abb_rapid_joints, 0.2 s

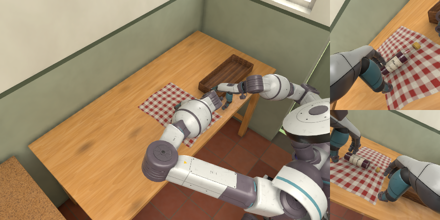R joints 77 54 -33 136 46 -85 60, 650 -172 91, 13 22 -97, 99 4 14, 65, tips 22 15 154, 30 100 155, 6 100 155. L joints 142 34 -106 120 60 -85 86, 704 41 89, 2 18 -98, -100 0 -2, 74, tips 22 -11 153, 30 -105 155, 6 -105 155. Torso joints 283. Base. Camera 160 773 1246, 45 -46 -77, -72 -70 0
T_ROB_R: MoveAbsJ [76.6,54.3,-33.0,136.3,45.8,-84.7,59.6], vmax, fine, tool0;
T_ROB_R: g_MoveTo 64.6;
T_ROB_R: Set_thumb [21.5,15.3,153.5];
T_ROB_R: Set_index [29.6,100.4,154.7];
T_ROB_R: Set_middle [5.7,100.2,154.5];
T_ROB_L: MoveAbsJ [142.3,33.9,-105.7,120.3,59.5,-84.5,86.3], vmax, fine, tool0;
T_ROB_L: g_MoveTo 73.9;
T_ROB_L: Set_thumb [21.7,-10.8,153.4];
T_ROB_L: Set_index [29.7,-105.1,154.8];
T_ROB_L: Set_middle [5.7,-105.2,154.6];
Set_torso [283.2];
Set_base [0.0,0.0,0.0];

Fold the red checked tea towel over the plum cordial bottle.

T_ROB_R: MoveAbsJ [83.0,48.4,-38.9,134.0,43.8,-95.5,59.5], vmax, fine, tool0;
T_ROB_R: g_MoveTo 64.7;
T_ROB_R: Set_thumb [21.5,15.8,153.5];
T_ROB_R: Set_index [29.6,100.0,154.7];
T_ROB_R: Set_middle [5.9,100.0,154.5];
T_ROB_L: MoveAbsJ [141.4,39.2,-104.9,125.1,58.4,-81.9,88.3], vmax, fine, tool0;
T_ROB_L: g_MoveTo 74.1;
T_ROB_L: Set_thumb [21.7,-10.4,153.4];
T_ROB_L: Set_index [29.7,-105.2,154.8];
T_ROB_L: Set_middle [5.7,-105.4,154.6];
Set_base [0.0,-0.1,0.0];
